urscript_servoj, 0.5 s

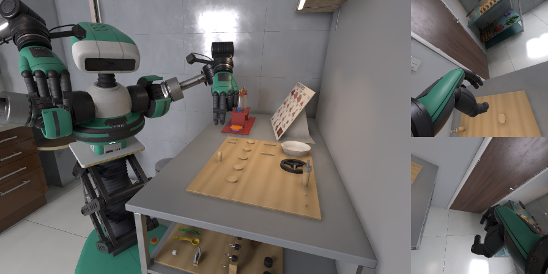R joints 151 66 -95 114 -86 90 -132, 471 -235 327, 6 0 -100, 100 1 6, 17, tips 17 24 106, 17 70 108, 6 43 74, -10 40 66, -21 39 59. L joints 137 54 -99 98 110 -68 3, 551 156 257, 0 0 -100, -74 67 0, 44, tips 15 -17 124, 24 -76 126, 6 -76 126, -10 -40 66, -21 -39 60. Torso joints 162. Base. Camera 1030 -335 447, -69 63 -35, 67 74 0
servoj([2.6365, 1.1527, -1.6517, 1.9968, -1.5029, 1.5788, -2.3087]) # right
rq_move(210) # right
set_thumb([0.017, 0.024, 0.106]) # right
set_index([0.017, 0.070, 0.108]) # right
set_middle([0.006, 0.043, 0.074]) # right
set_ring([-0.010, 0.040, 0.066]) # right
set_little([-0.021, 0.039, 0.059]) # right
servoj([2.3894, 0.9388, -1.7274, 1.7019, 1.9194, -1.1937, 0.0566]) # left
rq_move(139) # left
set_thumb([0.015, -0.017, 0.124]) # left
set_index([0.024, -0.076, 0.126]) # left
set_middle([0.006, -0.076, 0.126]) # left
set_ring([-0.010, -0.040, 0.066]) # left
set_little([-0.021, -0.039, 0.060]) # left
set_torso([0.162])
set_base([0.000, 0.000, 0.0000])

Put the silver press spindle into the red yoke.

servoj([2.6365, 1.1518, -1.6516, 1.9956, -1.5028, 1.5790, -2.3090]) # right
rq_move(209) # right
set_index([0.017, 0.069, 0.108]) # right
servoj([2.3656, 0.9623, -1.8786, 1.5780, 1.6642, -1.1137, 0.3588]) # left
rq_move(138) # left
set_thumb([0.015, -0.018, 0.124]) # left
set_little([-0.021, -0.039, 0.059]) # left
set_base([0.000, 0.000, 0.0001])
